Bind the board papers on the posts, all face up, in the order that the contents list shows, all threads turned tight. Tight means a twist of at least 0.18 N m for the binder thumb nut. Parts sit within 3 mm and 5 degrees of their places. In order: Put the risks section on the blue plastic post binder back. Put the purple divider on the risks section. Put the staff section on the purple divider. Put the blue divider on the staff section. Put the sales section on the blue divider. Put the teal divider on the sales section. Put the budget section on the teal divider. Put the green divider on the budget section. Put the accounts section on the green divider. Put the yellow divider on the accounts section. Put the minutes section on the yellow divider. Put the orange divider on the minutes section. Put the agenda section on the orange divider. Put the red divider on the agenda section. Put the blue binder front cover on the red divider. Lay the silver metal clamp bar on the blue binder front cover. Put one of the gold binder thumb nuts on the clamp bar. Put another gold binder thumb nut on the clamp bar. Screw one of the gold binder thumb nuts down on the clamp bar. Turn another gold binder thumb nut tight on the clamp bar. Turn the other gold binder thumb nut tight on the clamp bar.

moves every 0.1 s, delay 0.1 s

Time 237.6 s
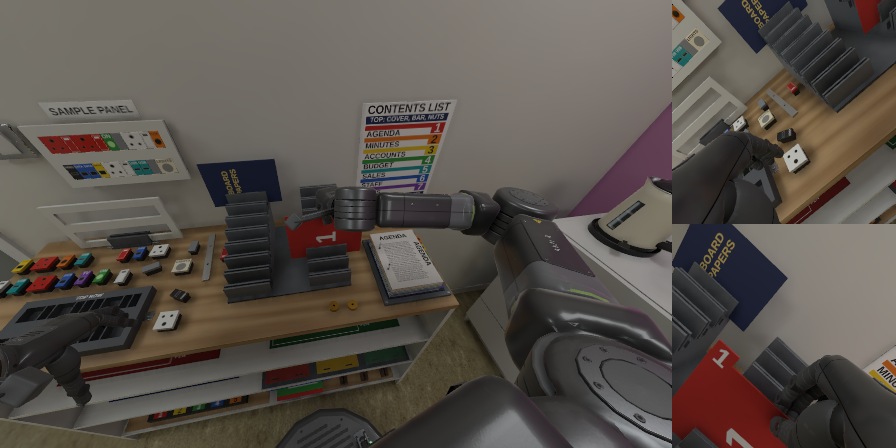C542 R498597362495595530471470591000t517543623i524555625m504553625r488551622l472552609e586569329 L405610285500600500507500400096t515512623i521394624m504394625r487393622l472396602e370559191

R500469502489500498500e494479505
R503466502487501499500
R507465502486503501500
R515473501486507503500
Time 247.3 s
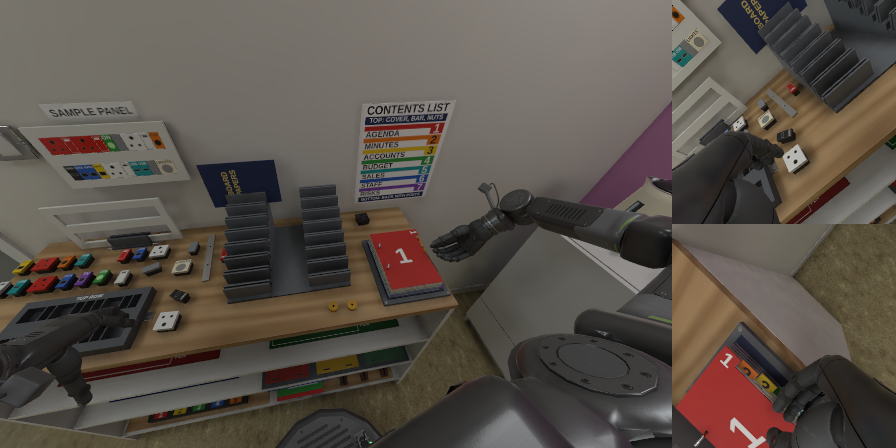C542 R579623363405528486525594524014t515533625i521562625m504561626r487561622l473564609e625556291 L404610285500600500507500400096t515512623i521394624m504394625r487393622l472396602e370559191

R478470506506495495500
R463471509510492493500
R449472512513489490500
R443473513515488489500
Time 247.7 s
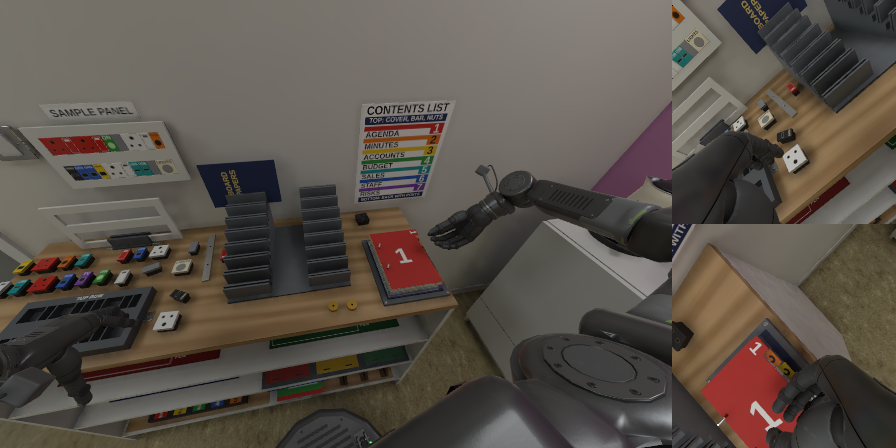C542 R572612366408535483528590533013t515533625i521561625m504561626r487561622l473564609e626554290 L404610286500600500507500400096t515512623i521394624m504394625r487393622l472396602e370559191

R438473514516487488500
R437473514516486488500
R438473514516486488500e475511537
R438473513516487488500e470508539
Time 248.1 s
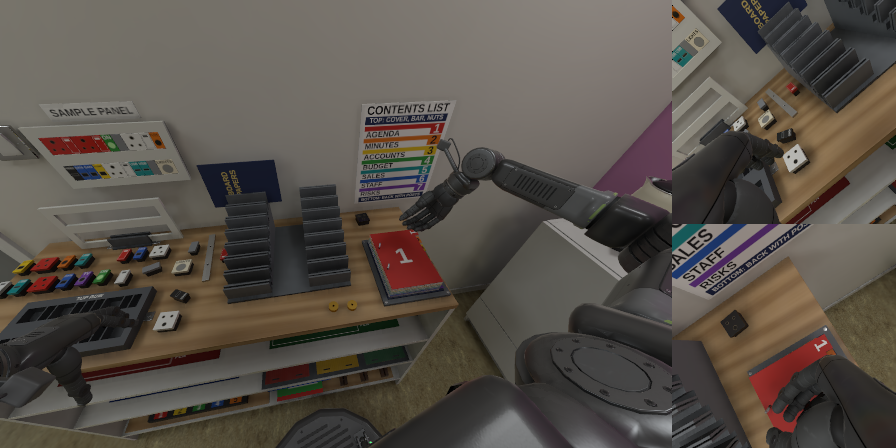C542 R550603371419554477534576556013t515533625i521561625m504560626r487561622l473564609e621560300 L404610286500600500507500400096t515512623i521394624m504394625r487393622l472396602e370559191

R438473513517487488500
R438474512516487488500
R438473512516486488500
R439474512516487488500
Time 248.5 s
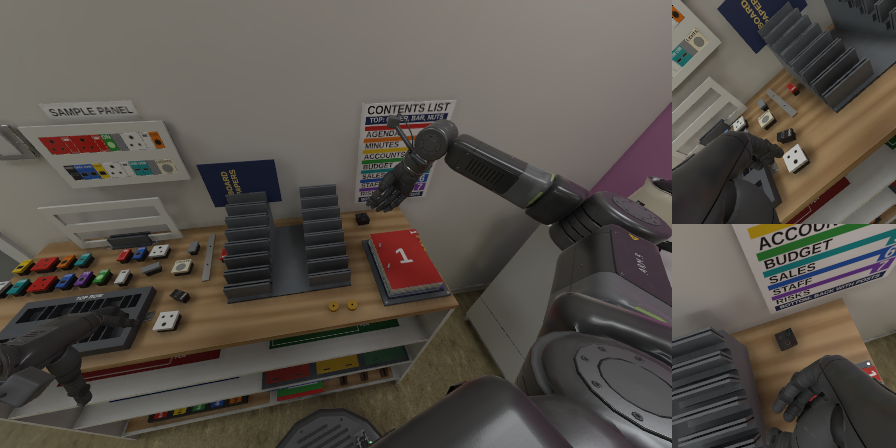C542 R526593376434572477532554577013t515533625i521561625m504560626r487561622l473564609e607562316 L405610285500600500507500400096t515512623i521394624m504394625r487393622l472396602e370559191

R438475512516487488500
R438475511516487488500
R439474511516487489500
R439474511517487489500e443481519
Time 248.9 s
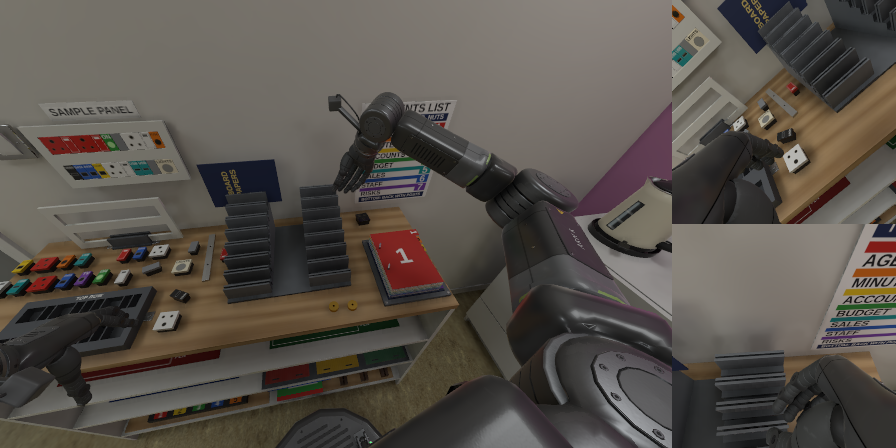C542 R502583382452586483524531592013t515533625i521561625m504560626r487561622l473564609e585560331 L405610285500600500507500400096t515512623i521394624m504394625r487393622l472396602e370559190

R439474511517486488500e442478514
R439474510517486488500e441477509
R440476510516487488500e440479504
R440477510516487489500e439478500
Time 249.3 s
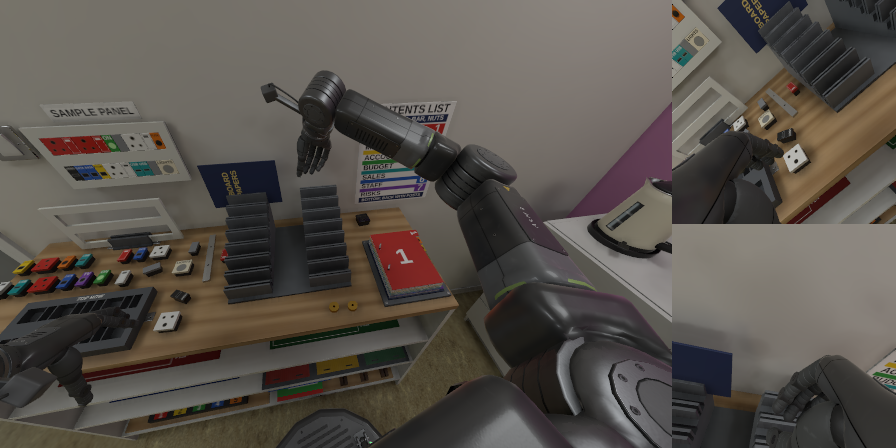C542 R478574387469595496508507599013t515533625i521561625m504560626r487561622l473564609e561552337 L405611285500600500507500400096t515512623i521394624m504394625r487393622l472396602e370559191

R441480510516487489500e441479494
R441482510517487489500
R442484510517487489500
R447492509515488490500
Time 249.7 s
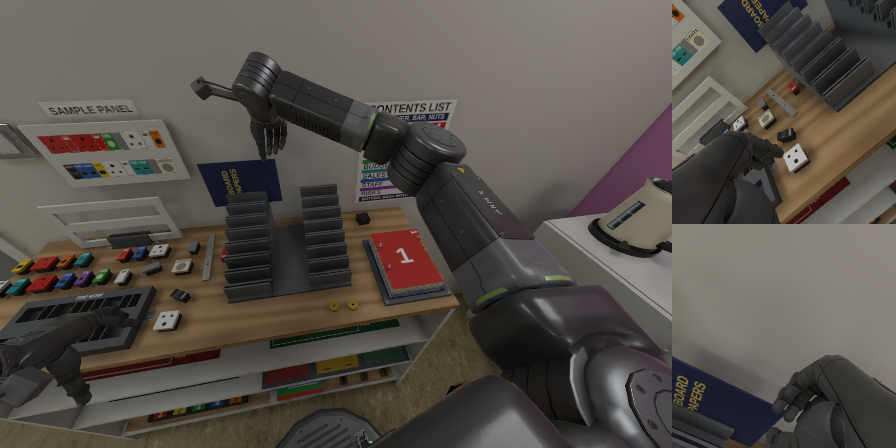C542 R454565392485598513489485598013t515533625i521561625m504560626r487561622l473564609e537543335 L405610285500600500507500400096t515512623i521394624m504394625r487393622l472396602e371559190

R457499508512490492500
R470506506509492494500
R485509504
R496509503503498499500
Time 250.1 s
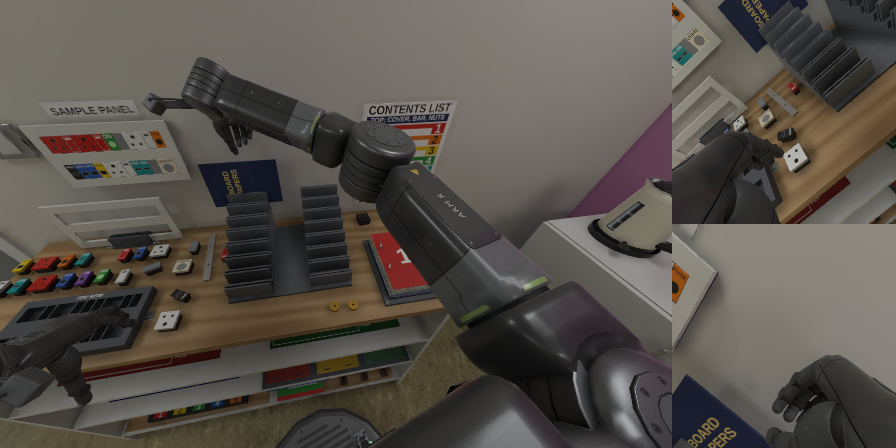C542 R436564396495596528472471592013t515533625i521561625m504560626r487561622l473564609e518541329 L405610285500600500507500400096t515512623i521394624m504394625r487393622l472396602e371559191

R501505501
hold
hold
hold
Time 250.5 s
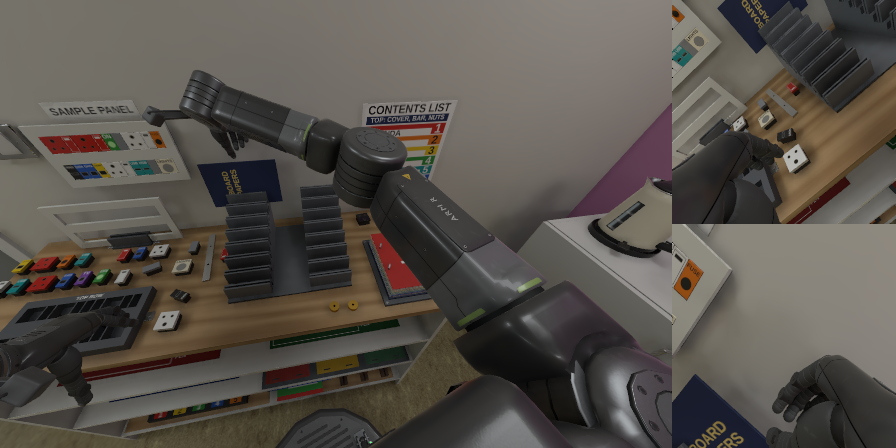C542 R434566397495595531470469590013t515533625i521561625m504560626r487561622l473564609e516543328 L405610285500600500507500400096t515512623i521394624m504394625r487393622l472396602e371559191

hold
hold
R504499500
R504499499
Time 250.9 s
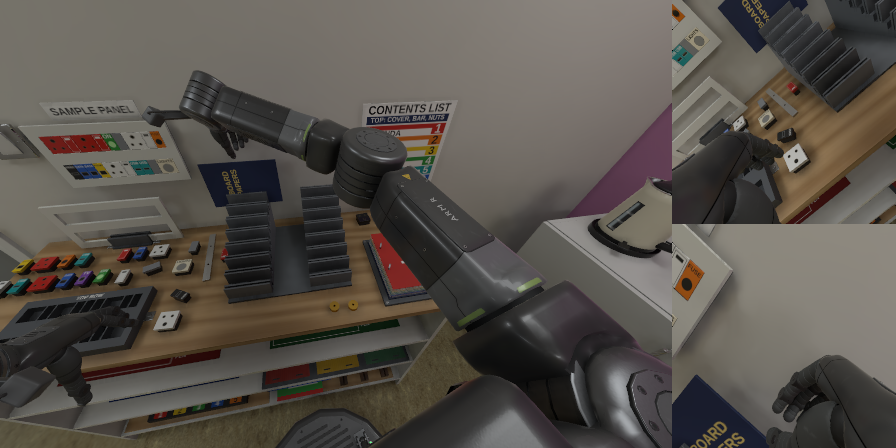C542 R434566397495595531470469590013t515533625i521561625m504560626r487561622l473564609e516543328 L405610285500600500507500400096t515512623i521394624m504394625r487393622l472396602e371559191

hold
R502499499
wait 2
R502502499
R502505499
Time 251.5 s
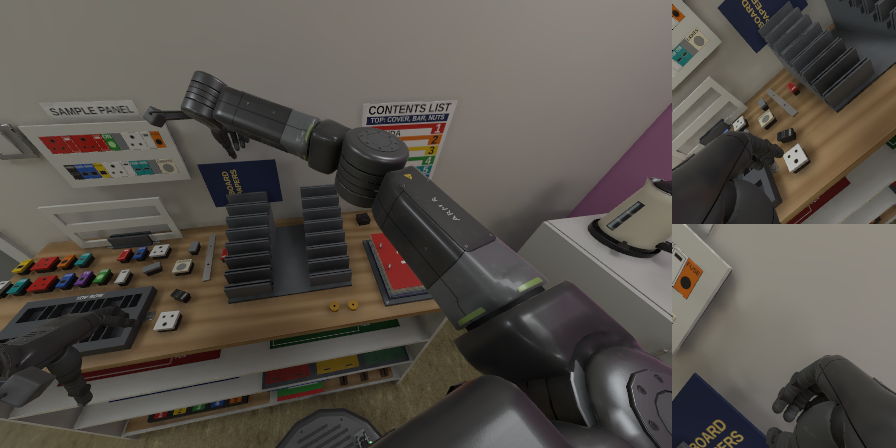C542 R435567397495595531470469590013t515533625i521561625m504560626r487561622l473564609e517543329 L405610285500600500507500400096t515512623i521394624m504394625r487393622l472396602e371559191

R502511500
R501515500
R501518500
R502517499t500504500i500498501m500497500r500497500l500498500
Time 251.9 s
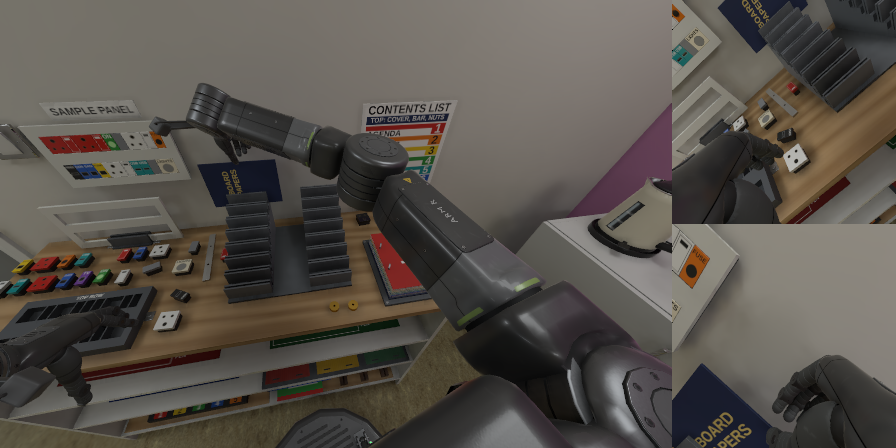C542 R435572397495595531470469590013t515533625i521561625m504560626r487561622l473564609e518545330 L405610285500600500507500400096t515512623i521394624m504394625r487393622l472396602e371559191

R502512499t500506500i500496501m500495500r500495500l500496500
R502507499t500506500i500495500m500494500r500495500l500496500
Rt500506500i500493500m500494500r500495500l500496500
Rt500505500i500493500m500494500r500495500l500496500
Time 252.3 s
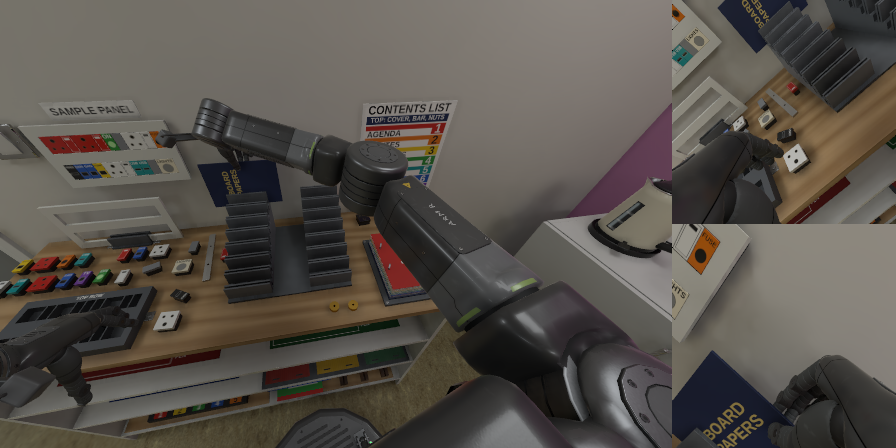C542 R435577397495595531470469590003t515538625i521557626m504555626r487556622l473560609e518548330 L405610285500600500507500400096t515512623i521394624m504394625r487393622l472396602e371559191

Rt500507498i499495498m500498499r500493500l500494500
Rt502523490i499488494m500495496l500493500
Rt505536480i498482490m501492494
Rt505538477i498479489m501490494r501493497
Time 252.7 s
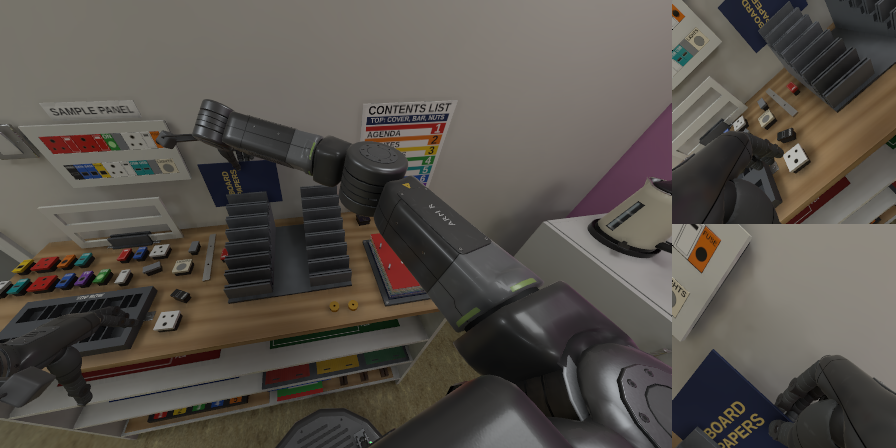C542 R435577397495595531470469590000t515541624i522555626m504553625r487552623l472552609e519549330 L405610285500600500507500400096t515512623i521394624m504394625r487393622l472396602e371559191

Rt504536478m501489494r502491496
Rt503535479i495478489r502492496
hold
R502497500r502491496
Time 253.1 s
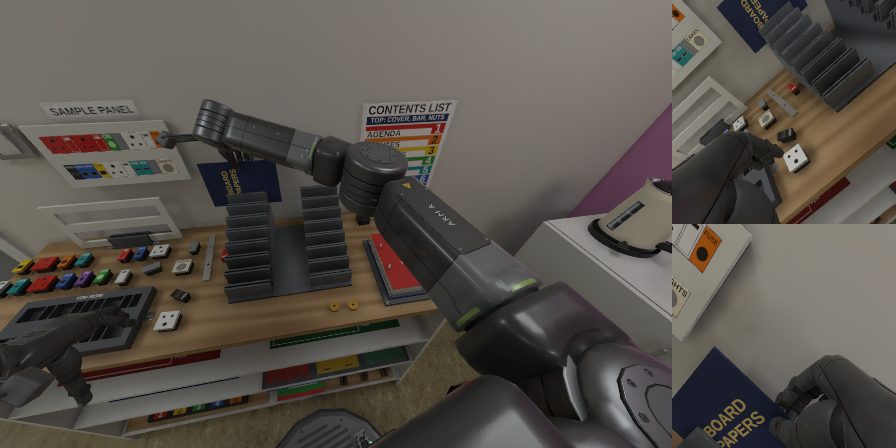C542 R435577397495595530470470590000t516543624i521555626m505553625r487551623l472551609e519549330 L405610285500600500507500400096t515512623i521394624m504394625r487393622l472396602e371559191

hold
hold
R502495500
R502492500499501500500e498493497
